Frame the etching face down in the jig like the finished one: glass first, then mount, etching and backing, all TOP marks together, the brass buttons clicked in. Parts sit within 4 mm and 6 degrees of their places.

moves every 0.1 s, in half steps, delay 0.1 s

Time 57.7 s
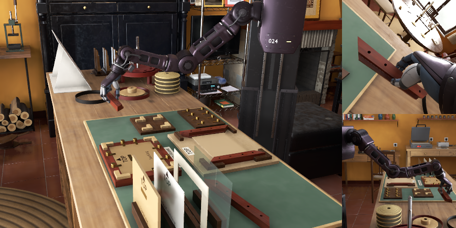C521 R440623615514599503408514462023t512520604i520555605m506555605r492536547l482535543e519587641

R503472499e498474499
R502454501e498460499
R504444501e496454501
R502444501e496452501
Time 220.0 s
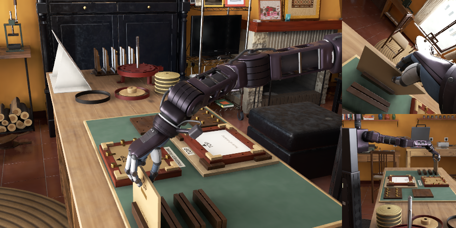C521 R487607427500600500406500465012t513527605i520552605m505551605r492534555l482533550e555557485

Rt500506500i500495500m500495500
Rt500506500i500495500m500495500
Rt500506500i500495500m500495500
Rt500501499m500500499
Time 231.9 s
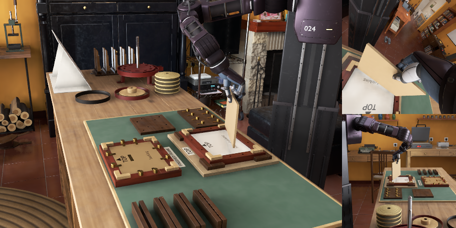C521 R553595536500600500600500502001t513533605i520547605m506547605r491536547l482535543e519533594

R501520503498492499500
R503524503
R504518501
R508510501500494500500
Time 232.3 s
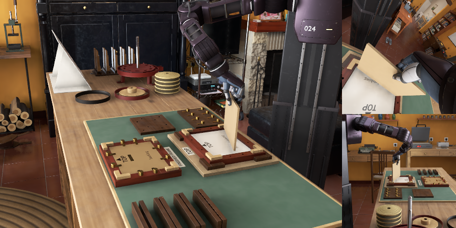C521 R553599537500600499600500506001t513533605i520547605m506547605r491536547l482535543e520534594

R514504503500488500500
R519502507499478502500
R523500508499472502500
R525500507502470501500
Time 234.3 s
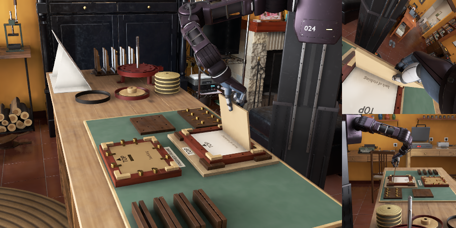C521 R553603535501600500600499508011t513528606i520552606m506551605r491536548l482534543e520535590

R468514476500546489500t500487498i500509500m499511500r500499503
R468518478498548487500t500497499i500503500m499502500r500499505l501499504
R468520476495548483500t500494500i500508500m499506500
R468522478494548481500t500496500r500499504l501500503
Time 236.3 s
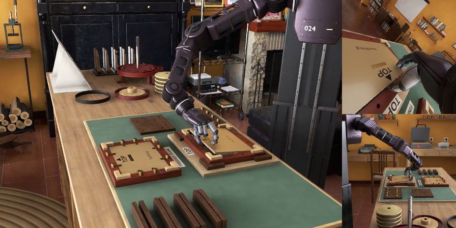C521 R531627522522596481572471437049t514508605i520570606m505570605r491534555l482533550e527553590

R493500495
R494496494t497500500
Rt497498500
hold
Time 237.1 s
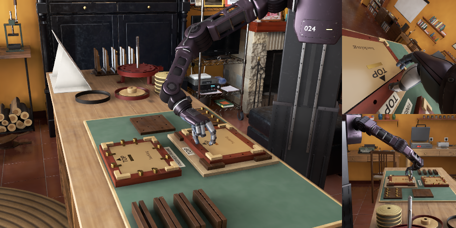C521 R530626521522596481572470437049t512509605i520570606m505570605r491534555l482533550e527553589

R503476503502496501500t500505500i500495500m500494500
R503474520503488503500t500511500i500489500m500488500
R505482540504476506500i500488500m500488500
R506488561507460511500t500501499i500498499m500499499
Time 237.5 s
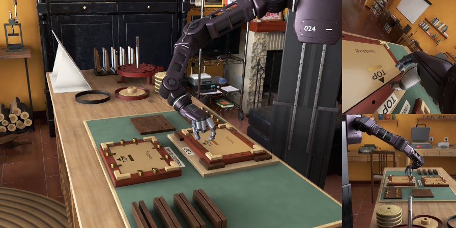C521 R530623525522596484577473442031t512517605i520561606m505560605r491534555l482533550e525549591

R505492576510446514500t501507499i499496499m500496499r500500499
R506496585508436518500t500502500m500498500r501500500
R506498589508430520500t501508498i499493499m500495499r500500499l500500499
R508500586506432519500t501511497i500493498m500494498r500500497l501500498
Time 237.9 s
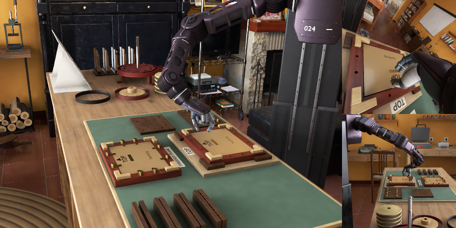C521 R530622542514599496596486477023t513521604i519556605m505557605r492534555l482533550e523544595

R508502577504438518500t500502500i500501500m500499500r500500501l500500501
R508506567501450515500t500504499i500501500m500499500r500501500l501500500
R505508557500460511500t499497501i500502501m500501501r500500502l500500501
R505506534500476506500t499496501i501501501m500502501
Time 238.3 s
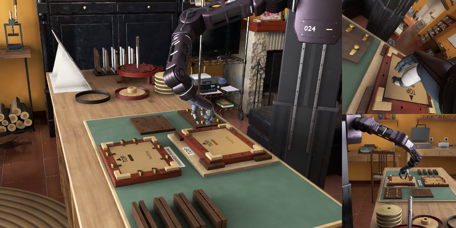C521 R531623557503600501599497515016t513526603i519555605m505555604r492534555l482533549e522540599

Rl500500501
R502500501
hold
R503498499
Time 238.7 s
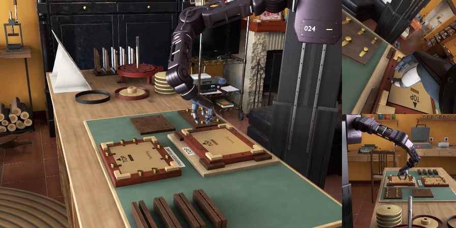C521 R531623557502600501598498517021t512522604i520556605m505556605r492534555l482533550e521540600

B500501496
B499505485
B498510469
B497516453
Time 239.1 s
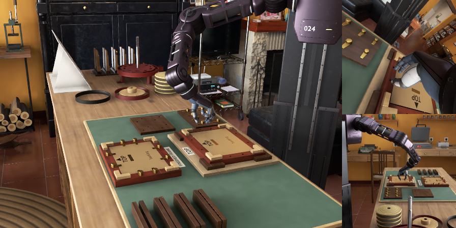C521 R531624561503600501599497513021t512522604i520556605m505556605r492534555l482533550e524540604

B496520441
B496522434
B496523429
B496523430
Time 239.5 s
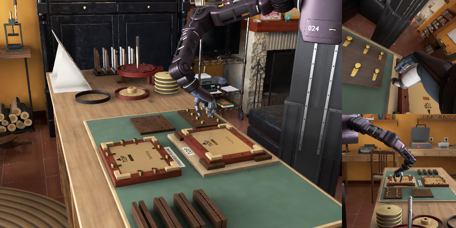C521 R536623581502600500600498494021t512522604i520556605m505556605r492534555l482533550e536540624

B496521436
B497518446
B497514458
B498509473
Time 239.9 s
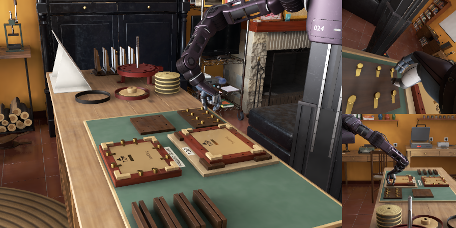C521 R543623596502600500597498478021t512522604i520556605m505556605r492534555l482533550e551540639

hold
hold
R500502500500498500500 B500500500
R507514515501492503500
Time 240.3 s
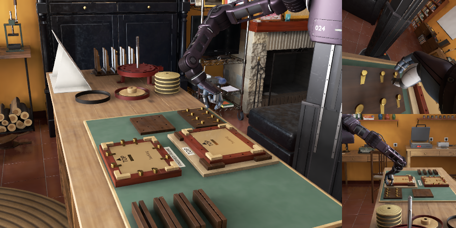C521 R544623598503600499597497476021t512522604i520556605m505556605r492534555l482533550e552540641

R517524529502486505500
R516532527
R509532516
R502524505
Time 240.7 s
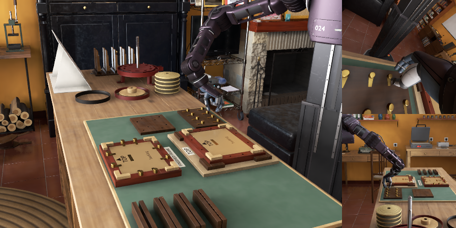C521 R546630603501600500598500482021t512522604i520556605m505557605r492534555l482533550e553541641

hold
R501502498499500502500
R503498499
hold
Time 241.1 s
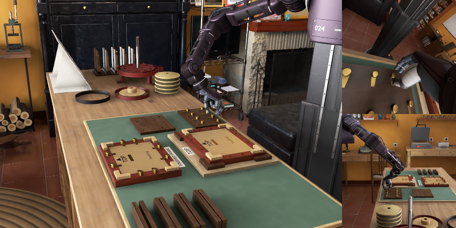C521 R546631603500600500598500482021t512522604i520556605m505557605r492534555l482533550e554542641

hold
hold
R503502499500494500500
R503506499500490500500
R503510499
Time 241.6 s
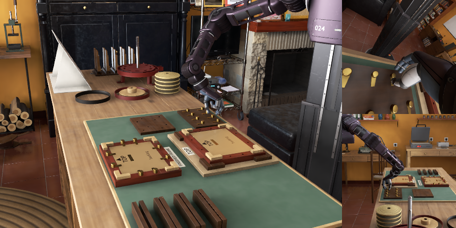C521 R546631604500600500599500485021t512522604i520556605m505557605r492534555l482533550e554543641

R503514499
R503516499
R503512499
R503506499
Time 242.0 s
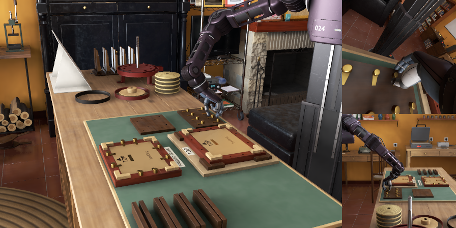C521 R546634604500600500599500486021t512522604i520556605m505557605r492534555l482533550e554545639

R503502499
hold
Rt500505500i500495500m500495500
hold
Ri500495500m500495500
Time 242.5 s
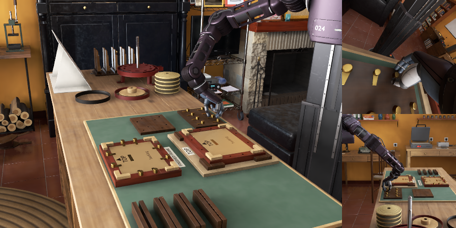C521 R546634604500600500599500486018t512523604i520554605m505554605r492534555l482533550e554545639

R503502499t501505500i500495500m500495500
Rt501504500i500495500m500495500
Rt501504500i499494500m500495500
Rt500505500i499497500m500499500
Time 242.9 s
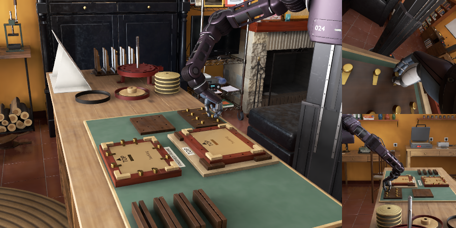C521 R546634604500600500599500486009t512527605i521548606m505549606r492534555l482533550e554545639

Rt500503499m500499499
Rt501506498i499496498m500497498r500500499l500500499
Rt501508497i499495498m500495498r500500497l500500498
hold
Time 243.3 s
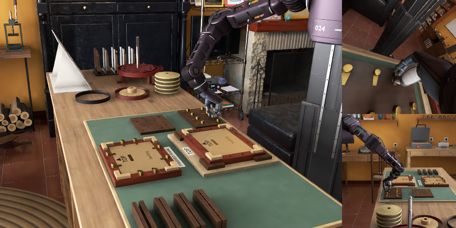C521 R546634604500600500599500486008t512527605i520547606m505548605r492534555l482533550e554545639

Rm500497499l501500498
Rr500500498l501500498
hold
hold
R501498498r500501498l500501498
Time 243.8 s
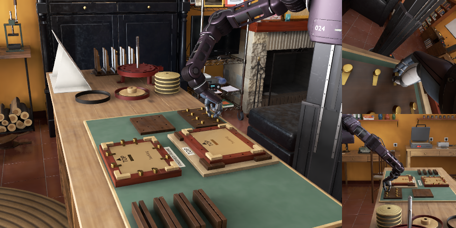C521 R546634604500600500599500486007t512528604i520547606m505548605r492534551l483533547e554545639

R501492498
R501484498
R503474497
R501460492500504500500r499501499l500501499
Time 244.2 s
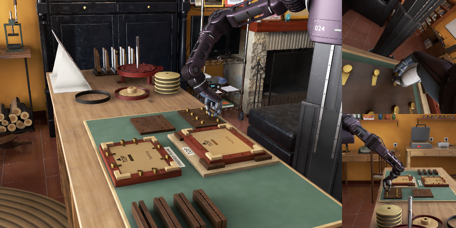C521 R546632604500600500599500486007t512528604i520547606m505547605r492534550l482534545e554543640

R497450480500514500500
R491456454500534500500
R488470432501556498500
R485482418501570498500
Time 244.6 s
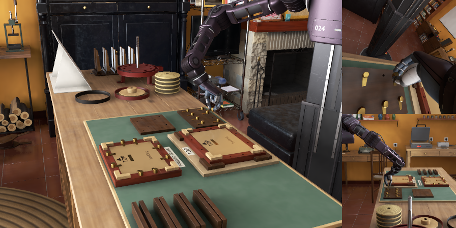C521 R544623594500600501591500459007t512528604i520547606m505547605r491535549l482535544e553539642

R483492417500576500500
R484496420499578502500
R487500425500580500500e499498497
R488500428500580500500
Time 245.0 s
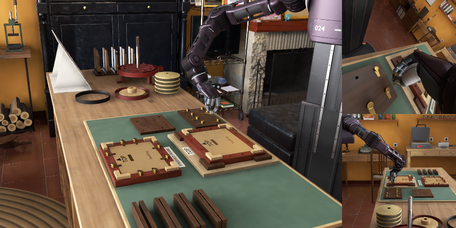C521 R541622580501600501563500422007t512528604i520547606m505547605r491535549l482535544e553540641

R488500432499578502500
R489500436499576502500
R489500441499572502500
R491498443500566500500
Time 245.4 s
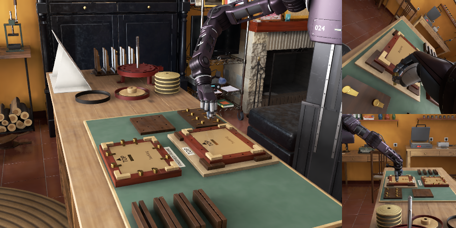C521 R538623568501600501516501401007t512528604i520547606m505547605r491535549l482535544e552540639

R493498449500562500500
R495498449500560500500
R494498445500566500500
R490498439499574502500
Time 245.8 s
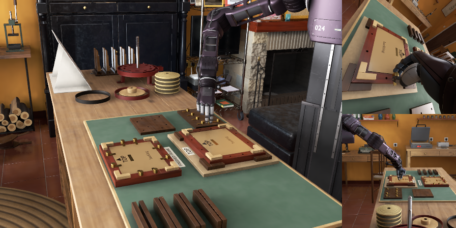C521 R537622557502600501474502403007t512528604i520547606m505547605r491535549l482535544e552545636

R485498435499580502500
R483498434499582502500
R484498433499582502500
R486500431501582503500
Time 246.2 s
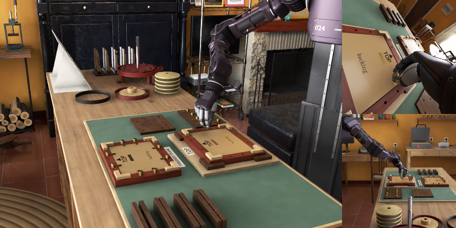C521 R534622544501600499428501431007t512528604i520547606m505547605r491535549l482535544e557560626

R485500429502582501500
R487500429502578501500
R491500442502560501500
R495502456502542501500e498500423
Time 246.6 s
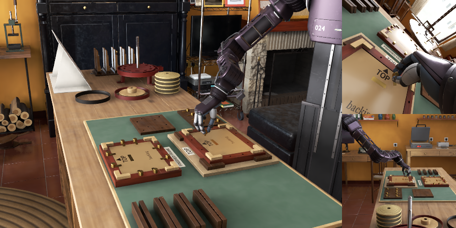C521 R531622531501600499403501475007t512528604i520547606m505547605r491535549l482535544e563571605

R500500464500530500500e457452438
R496500469500528500500e438422435
R492502469502532501500e451420425
R488504462503538499500e476434408
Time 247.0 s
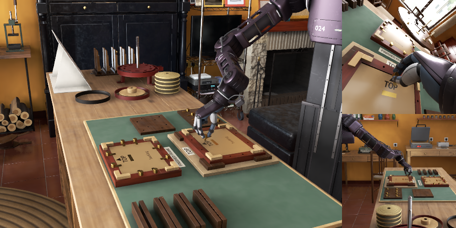C521 R530623524501600499400501495007t512528604i520547606m505547605r491535549l482535544e554560591

R490504456502538501500e499456408
R492506463500530500500e513480428
R498508476500518500500e516496455
R501506490500510500500e509498476
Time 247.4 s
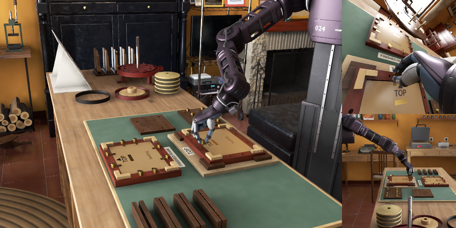C521 R528624517501600500401501516007t512528604i520547606m505547605r491535549l482535544e556554577

Re502496488
hold
hold
hold
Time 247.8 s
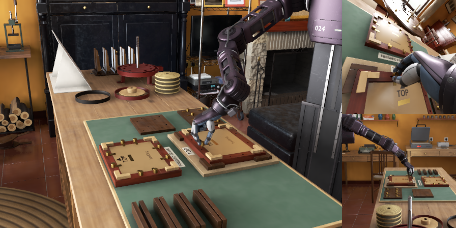C521 R528625516501600500402501518007t512528604i520547606m505547605r491535549l482535544e556554575

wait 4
R504500501e496492499
R501504503e497492497
R499506502499500502500e498492495
Re499494496
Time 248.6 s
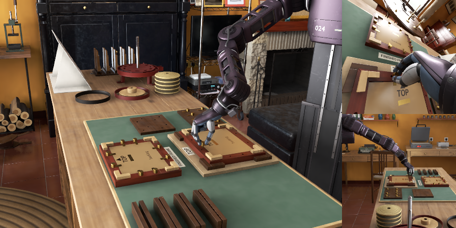C521 R527626517501600500402501518007t512528604i520547606m505547605r491535549l482535544e556553574

R502504501
R502506501e500494494
R504508501e499494491
R503508499e501494492
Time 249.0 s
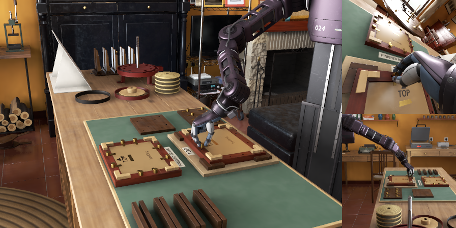C521 R527627517500600499402500518007t512528604i520547606m505547605r491535549l482535544e555551573

R503508499e503498492
R502506501
R502502501
hold
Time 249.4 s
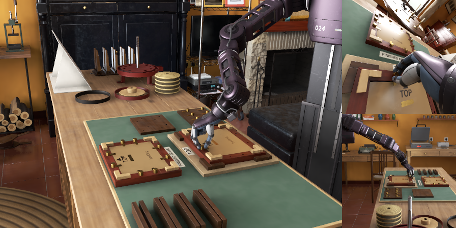C521 R527628517500600499402500518007t512528604i520547606m505547605r491535549l482535544e556551572

hold
R504500501
R504502501t501505499i500497499
Rt500502500i500499500m500499500
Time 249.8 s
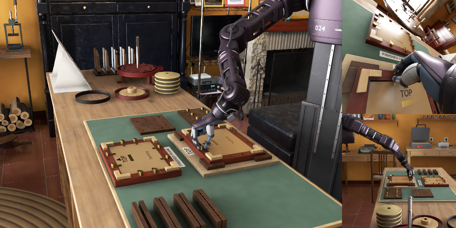C521 R527629517500600499402500518007t512528604i520547606m505547605r491535549l482535544e556551572

Rt500499500i500501500m500501500
Rt500497500i500503500m500504500
Rt500495500i500505500m500505500
Rt500492500i499510499m500508500r500500502l500499502
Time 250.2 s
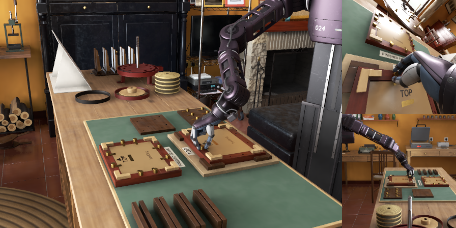C521 R527629517500600499402500518013t512525604i521550606m505551605r491535549l482535544e556552572

Rt500492500i499507500l500499503
Rt501493500r501498503l500500503
Rr500498503l501499504
R503498499t500502500r500499504
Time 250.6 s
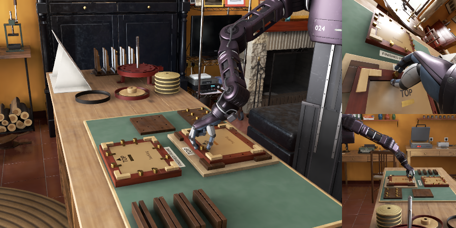C521 R527629517500600500402500518027t513517604i520557606m505557605r492533552l482534548e556552572

R503496499t500504500
R503492499t500504500
R502486501t500503500
R502478501
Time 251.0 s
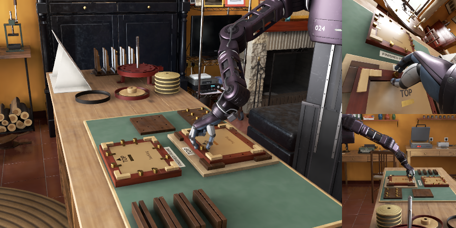C521 R527627517500600500402500518023t513522604i520557606m505557605r492533555l482533550e556551572

R501474504e483476505
R502474524500504500500e474468518
R501480551500508500500e465458532
R501486585500512500500e458452551
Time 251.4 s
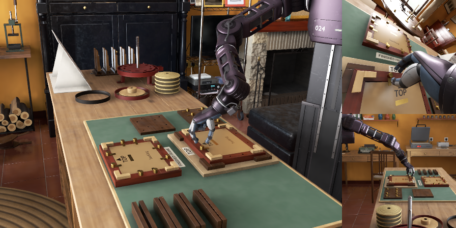C521 R527623521500600499402500520022t513522604i520557606m505557605r492534555l482533550e551545576

R501492611500514500500e457446561
R501498632501520498500e460446571
R501500640503524499500e468460582
R500500642503526499500e478478592
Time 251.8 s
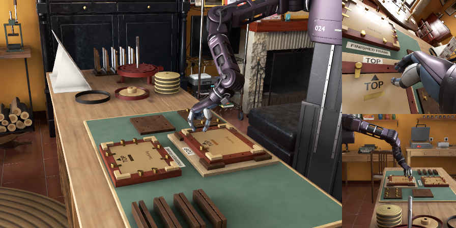C521 R527623545500600499405500532022t513522604i520557606m505557605r492534555l482533550e543536590

R500500642502528501500e486486605
R501500640500528500500e493486604
R501500640500526500500e501490609
R499500640501526498500
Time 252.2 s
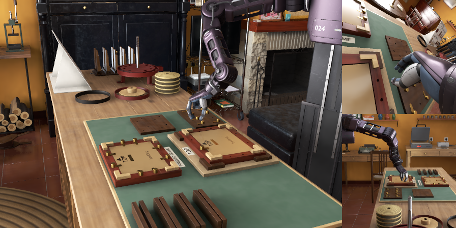C521 R526623577500600499414500551022t513522604i520557606m505557605r492534555l482533550e541533611

R499500638503524499500
R500502630502522501500
R500508619502518501500
R500520594500514500500
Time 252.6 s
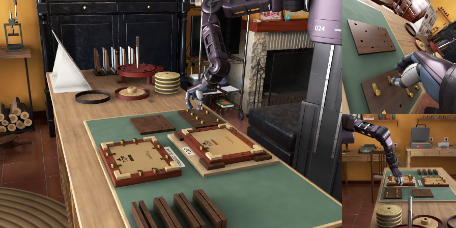C521 R526624600500600500422500562022t513522604i520557606m505557605r492534555l482533550e545530631

R500530570500510500500
R501536539
R501532515
R500520500
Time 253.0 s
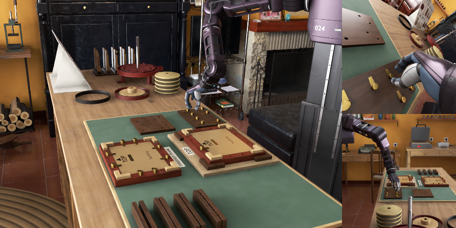C521 R526630610500600500424500565022t513522604i520557606m505557605r492534555l482533550e547532634

R501508498
R501502496
hold
hold
hold
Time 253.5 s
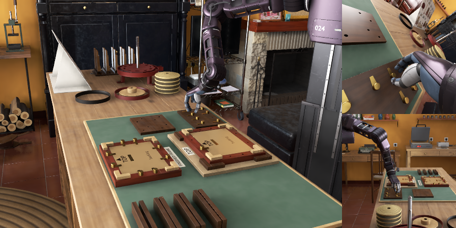C521 R525631610500600500424500565022t513522604i520557606m505557605r492534555l482533550e547533633

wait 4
R501502498
R501504496502498501500
R501508496e504512501
R501510498e505514504
R502510501e505512504
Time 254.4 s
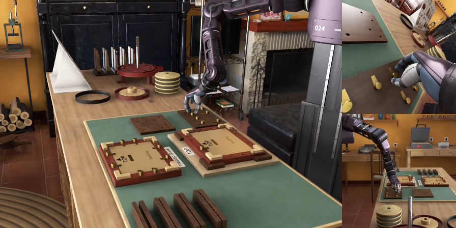C521 R525633609500600501424500565022t513522604i520557606m505557605r492534555l482533550e547535633

R503510499e503510499
hold
R501502498
hold
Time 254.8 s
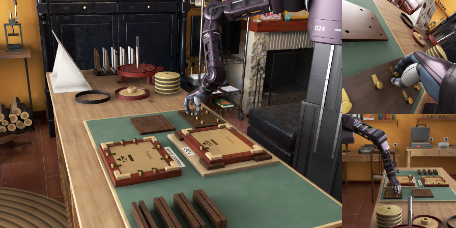C521 R525634609500600500424500565022t513522604i520557606m505557605r492534555l482533550e547536633

Rt500504500i500494500m500495500
hold
R503500499t500504500i500493499m500495500
Rt500504500i500493499m500494500
Rt500504500i500494500m500495500
